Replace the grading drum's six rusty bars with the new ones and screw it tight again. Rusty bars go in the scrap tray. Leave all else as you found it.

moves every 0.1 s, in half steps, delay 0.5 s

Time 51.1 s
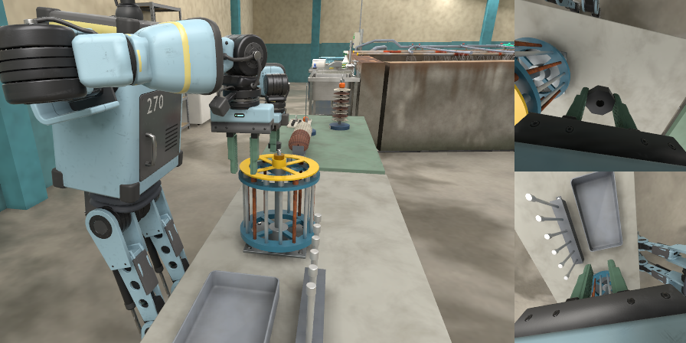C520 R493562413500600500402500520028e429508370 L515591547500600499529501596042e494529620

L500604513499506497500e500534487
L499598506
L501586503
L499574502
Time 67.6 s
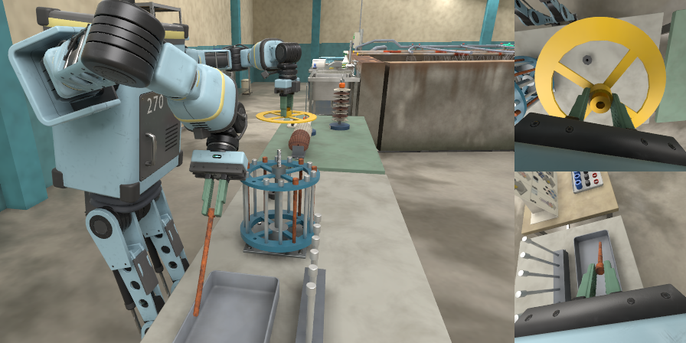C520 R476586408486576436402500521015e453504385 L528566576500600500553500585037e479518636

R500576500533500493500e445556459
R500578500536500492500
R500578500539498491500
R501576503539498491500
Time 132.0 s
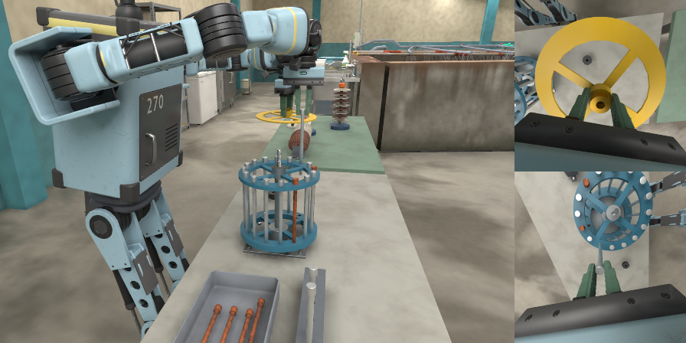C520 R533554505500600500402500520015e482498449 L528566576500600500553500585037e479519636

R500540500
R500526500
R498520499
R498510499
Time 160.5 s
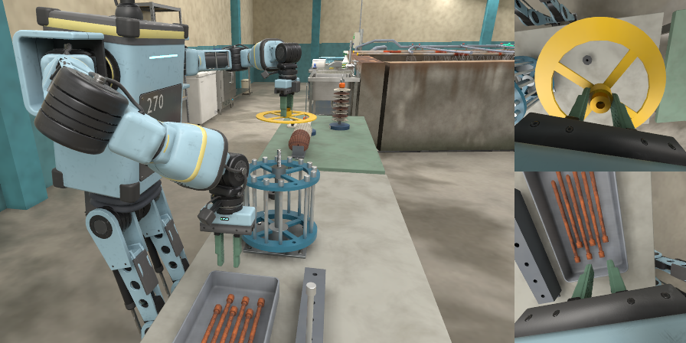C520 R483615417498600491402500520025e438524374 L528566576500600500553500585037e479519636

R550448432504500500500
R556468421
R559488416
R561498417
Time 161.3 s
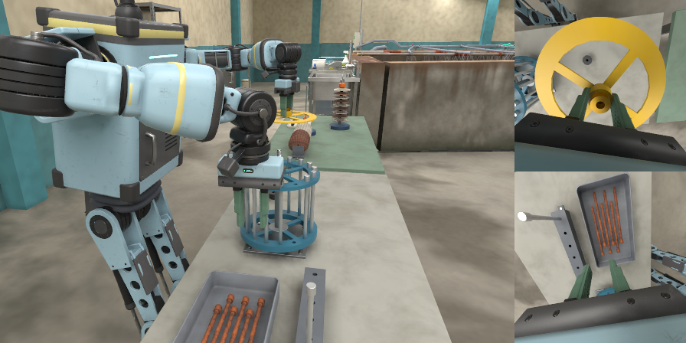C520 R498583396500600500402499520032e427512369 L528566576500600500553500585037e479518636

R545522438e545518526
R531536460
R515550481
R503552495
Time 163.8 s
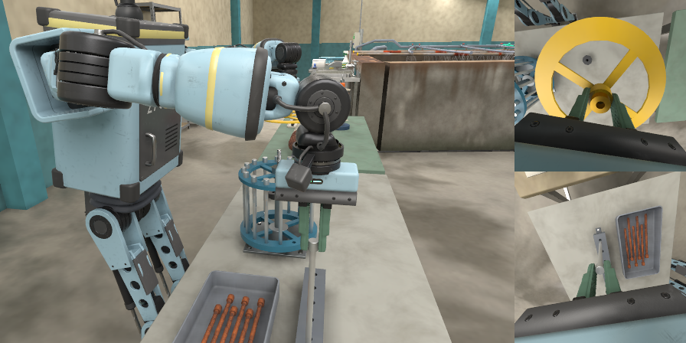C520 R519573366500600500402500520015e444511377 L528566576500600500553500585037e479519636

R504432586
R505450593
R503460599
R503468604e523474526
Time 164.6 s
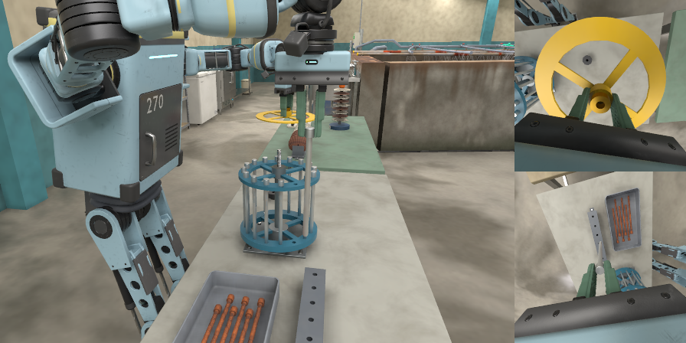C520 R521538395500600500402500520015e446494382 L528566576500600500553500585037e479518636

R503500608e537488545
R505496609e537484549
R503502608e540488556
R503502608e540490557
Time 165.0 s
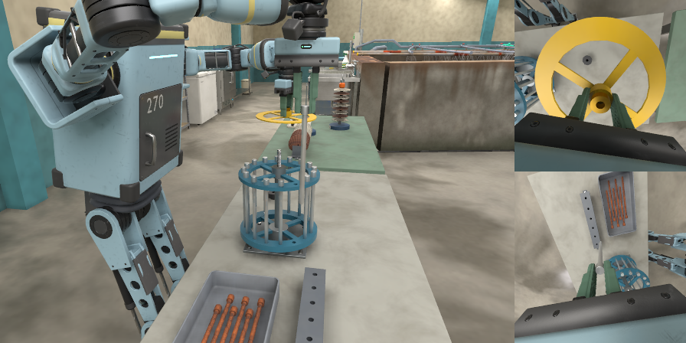C520 R522533419500600500402500520015e451489388 L528566576500600500553500585037e479518636

R504498602e533488561
R503518579
R503522554
R500530525
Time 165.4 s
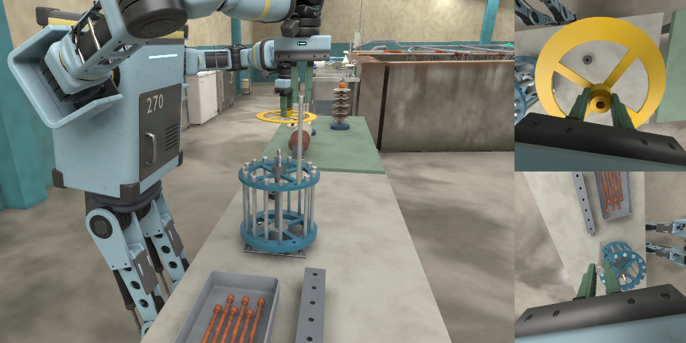C520 R523533443499600500402499520015e459485398 L528566576500600500553500585037e479518636

R499522506
hold
hold
R500500500
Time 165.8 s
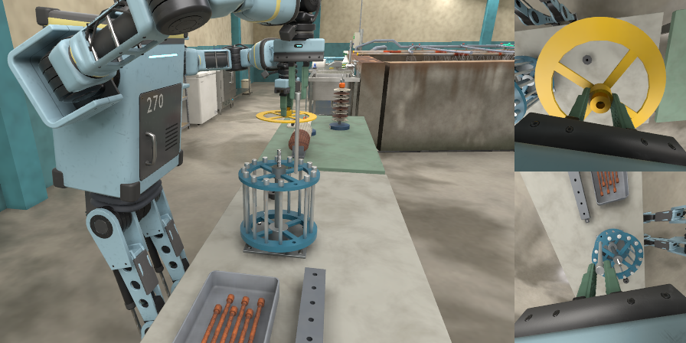C520 R524534463500600500402500520015e467484411 L528566576500600500553500585037e479518636

R500500500
hold
hold
R501508498
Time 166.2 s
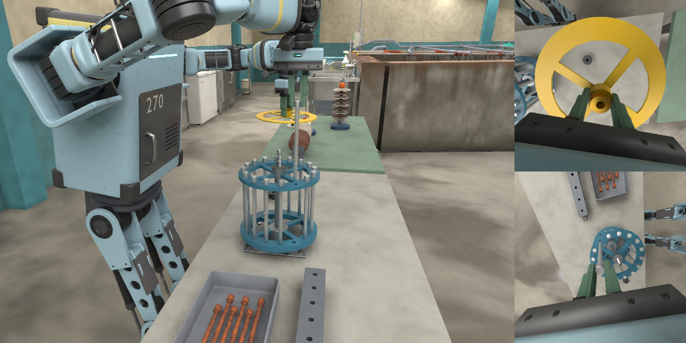C520 R524539465500600500402500520015e469486412 L528566576500600500553500585037e479518636

R501516498
R501522498
R501520498
R498520499
R498516499
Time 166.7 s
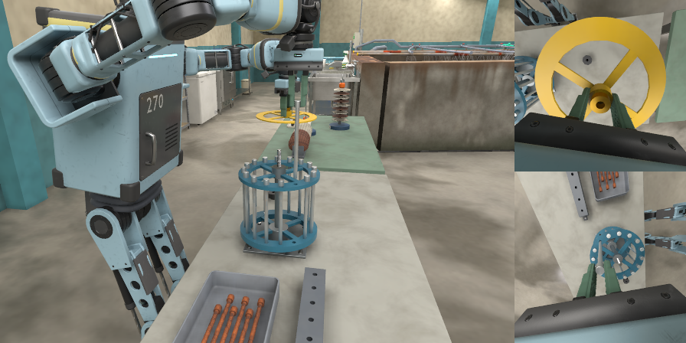C520 R524539465500600500402500520015e469486412 L528566576500600500553500585037e479518636

R500508500
R500502500
hold
hold
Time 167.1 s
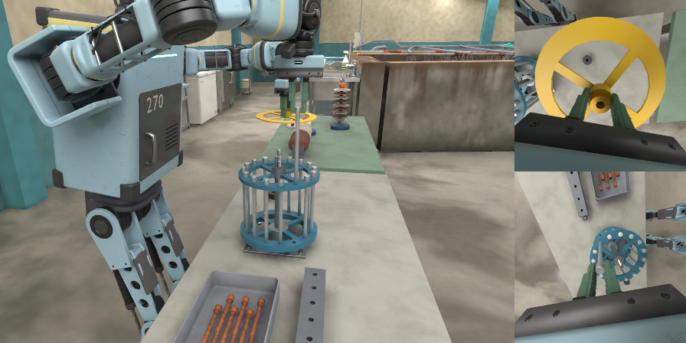C520 R525543465500600500402500520015e470489412 L528566576500600500553500585037e479518636

R498516499e502500501
R498536499e504510497
R499566502e507528495
R500590500e510540494
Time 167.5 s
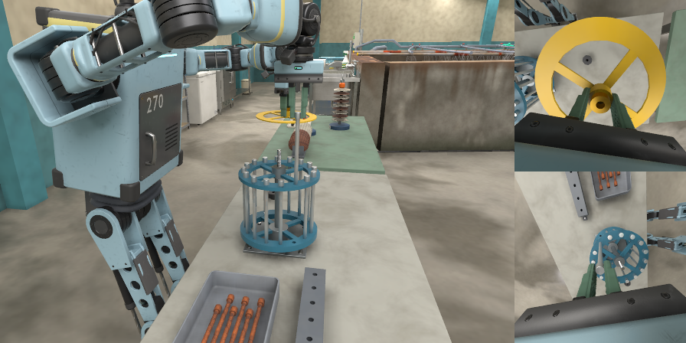C520 R525546465500600500402500520015e470490411 L528566576500600500553500585037e479518636

R498604499e512548495
R498606499e513550498
R498598499e511548501
R498584499e510544503
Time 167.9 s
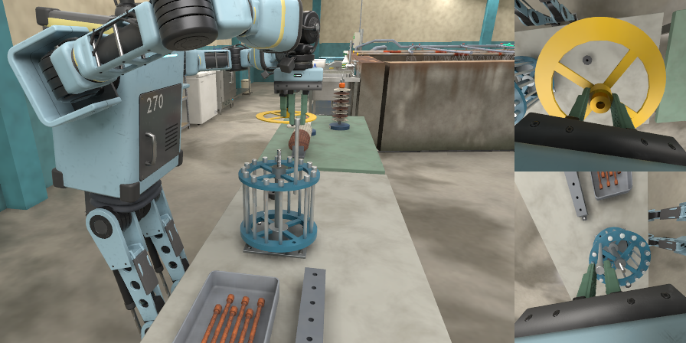C520 R525551465500600500402500520015e470491411 L528566576500600500553500585037e479518636

R500560500e507530504
R500540500
R500524500
R498520499
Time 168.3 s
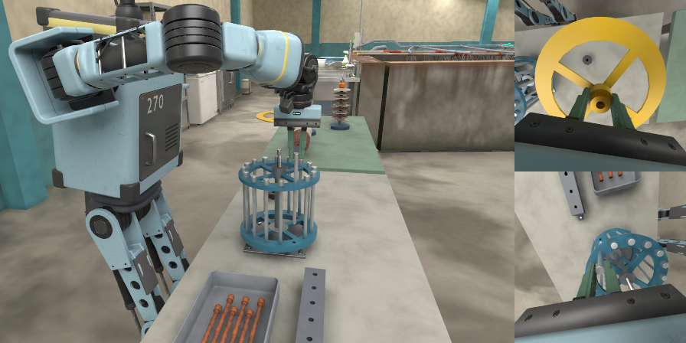C520 R525574464500600500402500520015e473501410 L528566576500600500553500585037e479518636

R498512499
hold
hold
R500500500500500500513
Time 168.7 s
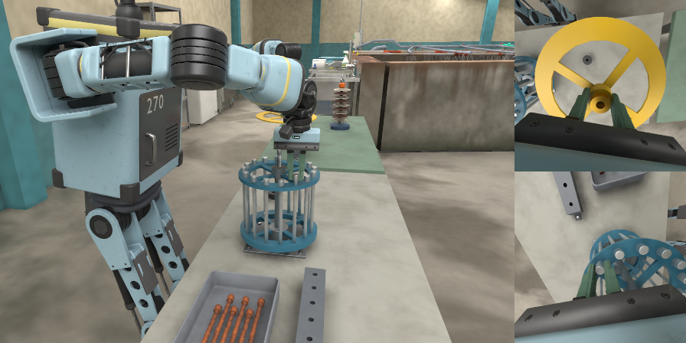C520 R525587464500600500402500520015e475508411 L528566576500600500553500585037e479519636

hold
hold
hold
R498490499 L498496495
R498474499 L498496487
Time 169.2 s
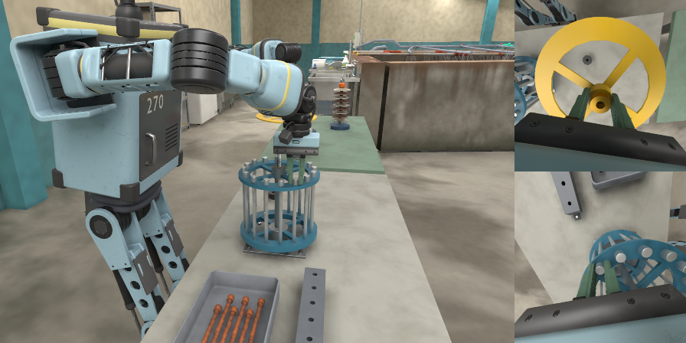C520 R524589464500600500402500520015e475510411 L528566576500600500553500585037e479518636

R499462497 L496496473
R495456493 L494498456
R484458475 L491498436
R469466452e466472453 L489496419
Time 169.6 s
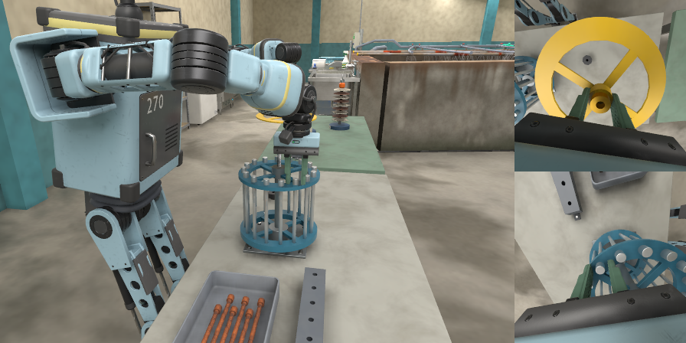C520 R524589464500600500402500520028e475510411 L528566576500600500553500585037e479519636

R458470430e453472436 L487496405
R449468418e440476425 L486496399
R444468413e432482423 L484498398498500499500e550496432
R444464413e425486428 L484496398e549494426
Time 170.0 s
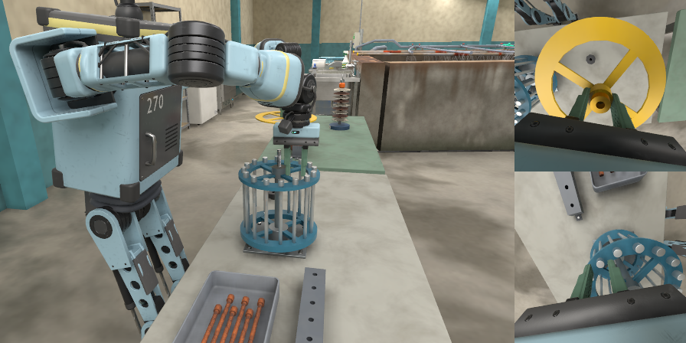C520 R524582464500600500402500520028e474506409 L527566570500600500553500585037e483519633

R444464413e420488432 L486494399e545496420
R444466413e418494438 L486498399e542500413
R445466412e415498443 L487498398e537498411
R446466414e414504449 L487496398
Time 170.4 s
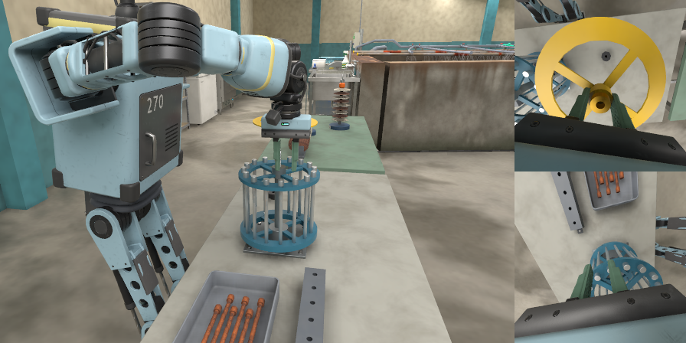C520 R515574450500600500402500520028e464501396 L524566551500600500552500585037e494520621

R453474427e425506462 L486496399
R465482447 L484498398499500497500
R480494469 L486496404
R491510486 L486500416
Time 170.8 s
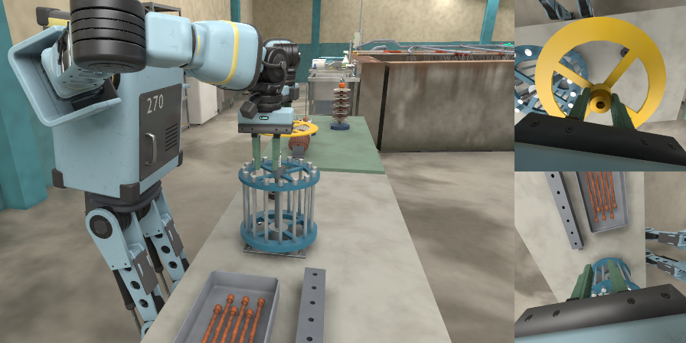C520 R503566431500600500402500520028e446498381 L521566528500600499552501585037e504519604

R499512497 L492500430
L493502446
L494506465
L498508483
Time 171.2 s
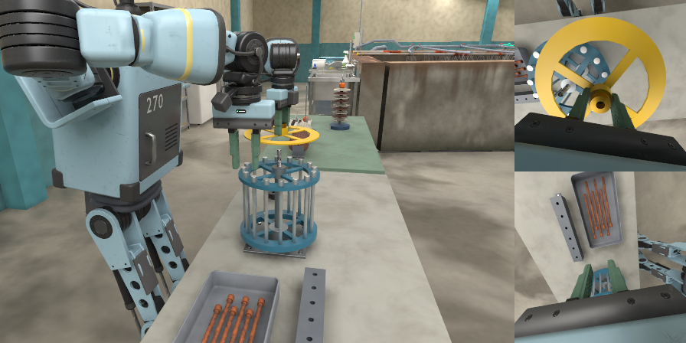C520 R493560415500600501402500520028e429499372 L517566505501600499552500585037e509518583

L500506496
R500500500 L500502500
hold
hold
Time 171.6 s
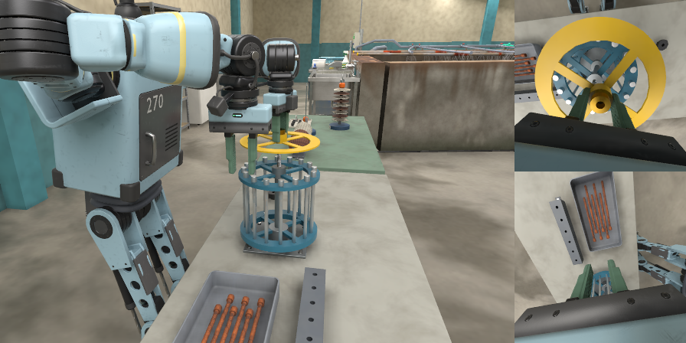C520 R492562413500600500402500520028e428501371 L515567489501600499552500585037e510519567

hold
hold
L500506500
L500514500
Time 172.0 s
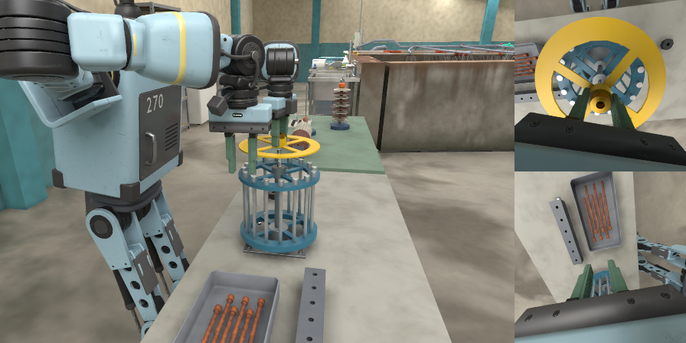C520 R492562413500600500402500520028e428501371 L515568487501600499552501585037e510520565

L500518500
L500514500
L500508500
hold
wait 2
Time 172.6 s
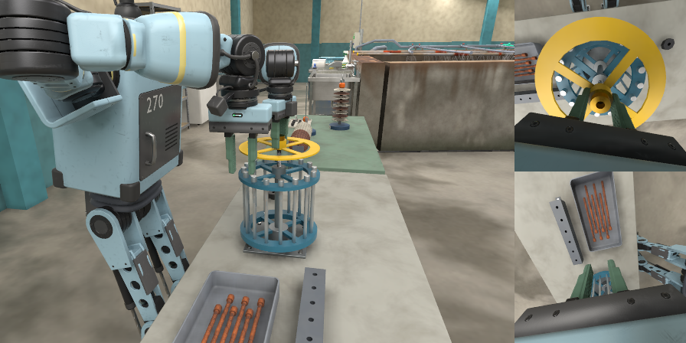C520 R492562413500600500402500520028e428501371 L515570487501600499552500585037e510521565

L500508500
L498520499
L498522499
L500518500
L499524502e502506501
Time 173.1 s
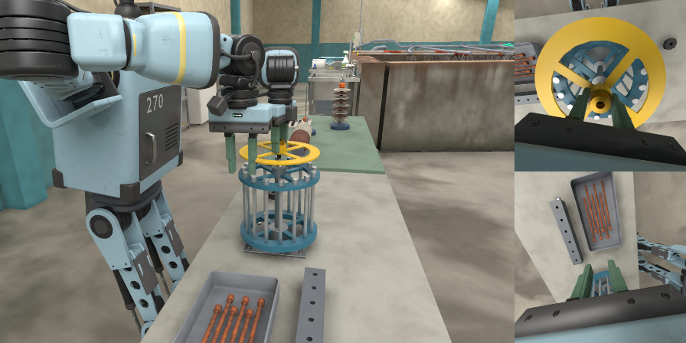C520 R492562413500600500402500520028e428501371 L515573487501600499552500585037e510522565

L499530502
L500524500
L500512500
L498506499
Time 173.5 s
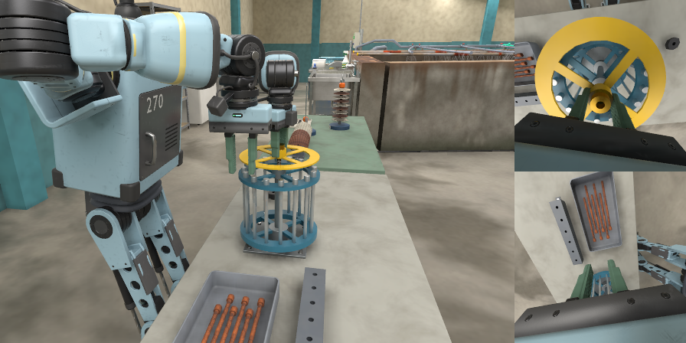C520 R492562413500600500402500520028e428501371 L515576487501600499552501585037e510524565

hold
hold
L500502500500500500517
hold
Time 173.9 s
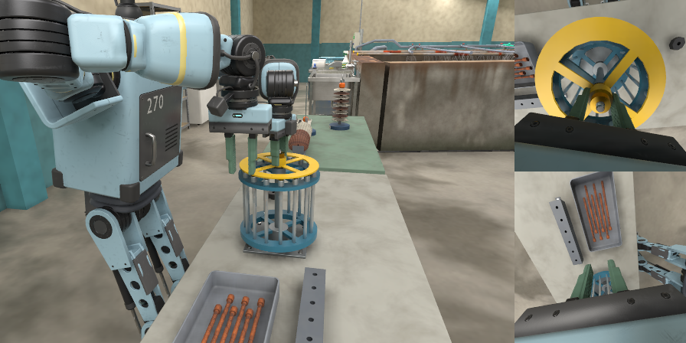C520 R492562413500600500402500520028e428501371 L515583487501600499552501585037e510527565

hold
hold
L500496500
L500482500
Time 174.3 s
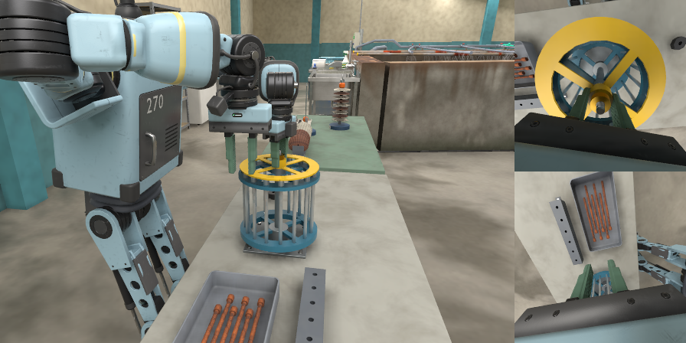C520 R492562413500600500402500520028e428501371 L515583487501600499552501585037e510527565

L500464500
L500442500
L500428504
L499436522
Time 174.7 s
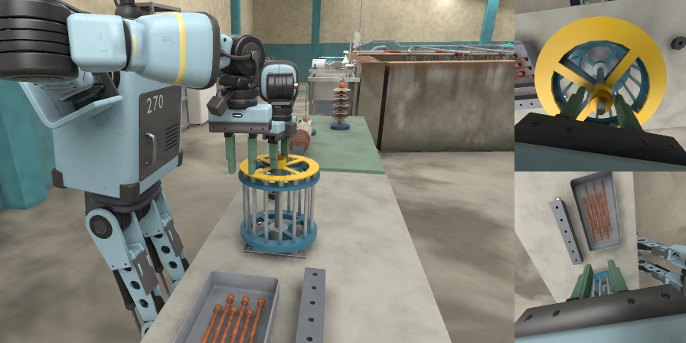C520 R492562413500600500402500520028e428501371 L515584487501600499552501585054e510528565

L500454546500500500504
L501472575e500482572
L500484598502500501506e495488595
L500494609e487496604
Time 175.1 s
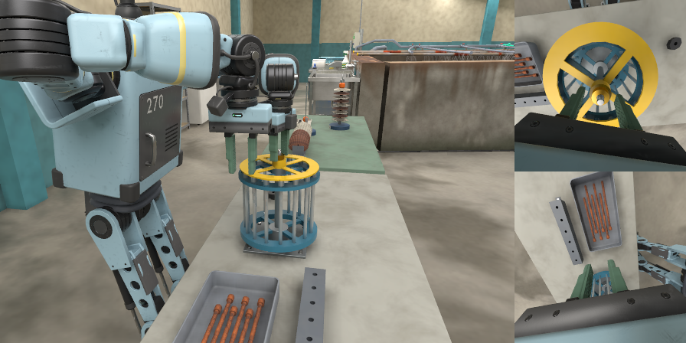C520 R492562413500600500402500520028e428501371 L515576487501600499552501585054e510524565

L500498611501500503508
L498500610
L498500610
L500500609
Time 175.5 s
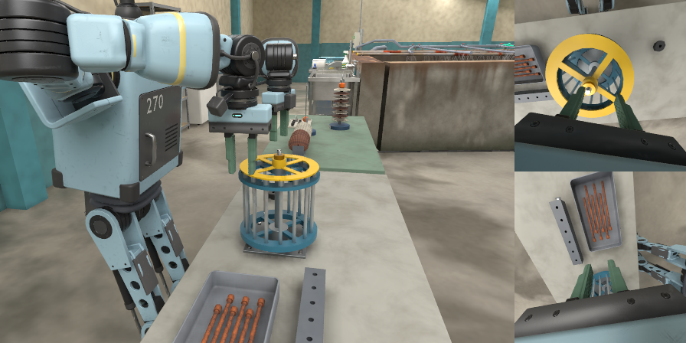C520 R492562413500600500402500520028e428501371 L515565497502600499552500585054e510518575

L500502609
L498508606
L499520599e439500583
L499548586
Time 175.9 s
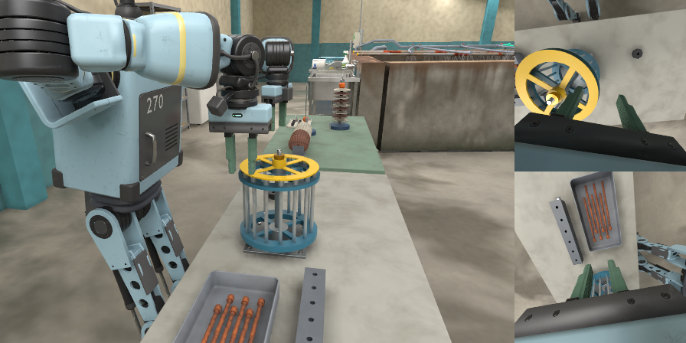C520 R492562413500600500402500520028e428501371 L515565521501600499552501585062e506519598

L500574568
L499592549
L501602532
L501608519
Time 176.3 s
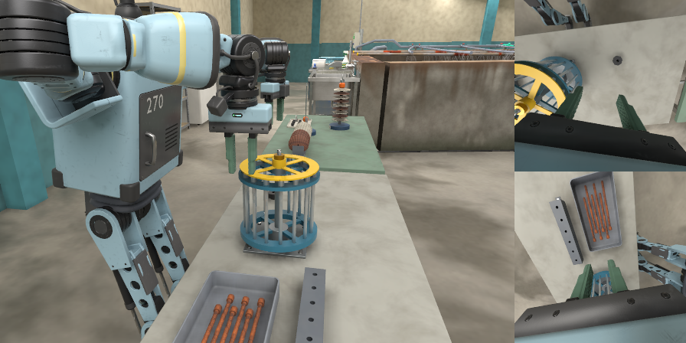C520 R492562413500600500402500520028e428501371 L515565545501600499552500585062e495520620

L501608512
L500608504e503534490
L499610502e509534484
L499610502
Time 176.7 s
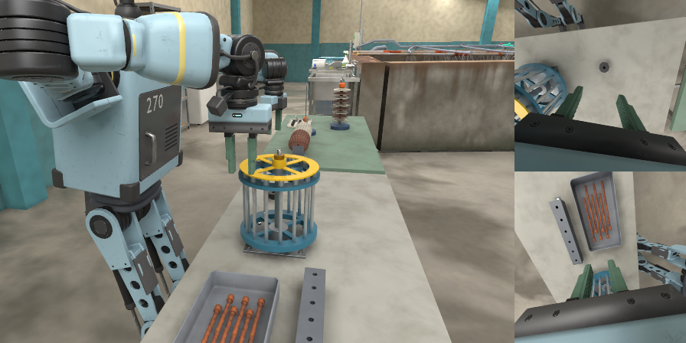C520 R492562413500600500402500520028e428501371 L515580561500600499553500585062e484524632

L500604500
L500592500
L501576503
L500550500
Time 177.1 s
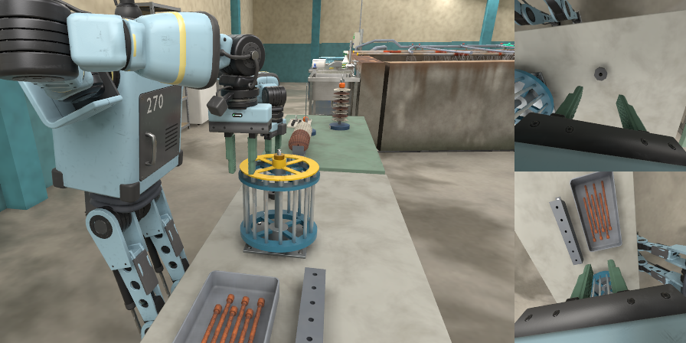C520 R492562413500600500402500520028e428501371 L515604563500600499553500585062e482532632

L500526500
L500510500
L499504502502498501500
L500500500
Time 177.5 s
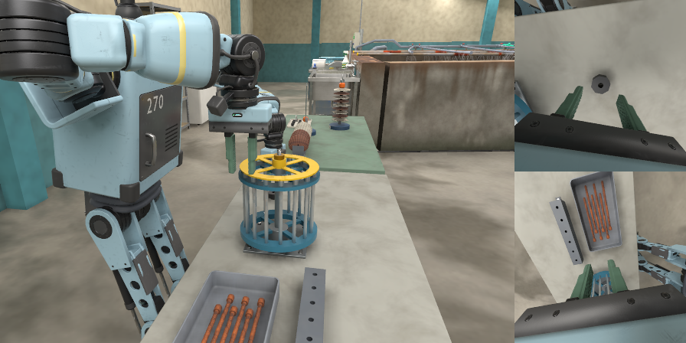C520 R492562413500600500402500520028e428501371 L515627563500600499553501585062e484541628

hold
hold
hold
L503510499
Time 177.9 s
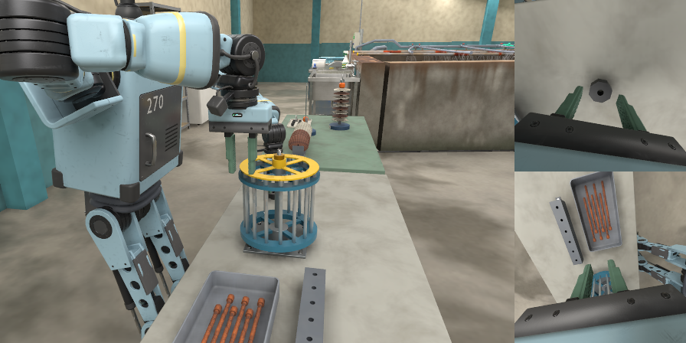C520 R492562413500600500402500520028e428501371 L515635563500600499553501585062e484545626

L503522499499502497495
L501532498
L501536498498500499495
L500528500
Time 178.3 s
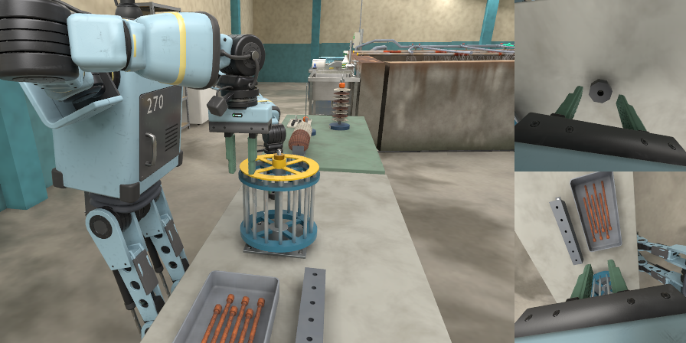C520 R492562413500600500402500520028e428501371 L515635563500600500552500586062e484545626

L502516501
hold
hold
L500500500500500500475
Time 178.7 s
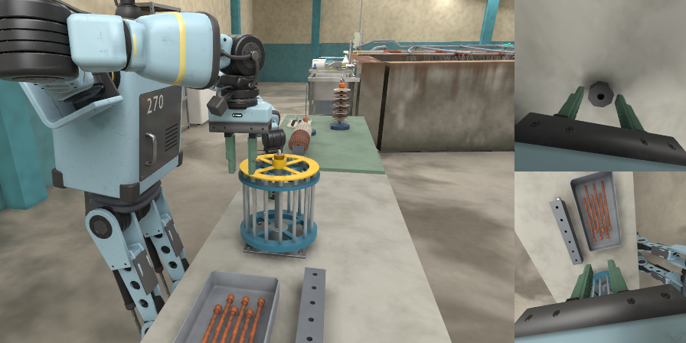C520 R492562413500600500402500520028e428501371 L515640563501600499553500585055e484547625

hold
hold
hold
hold
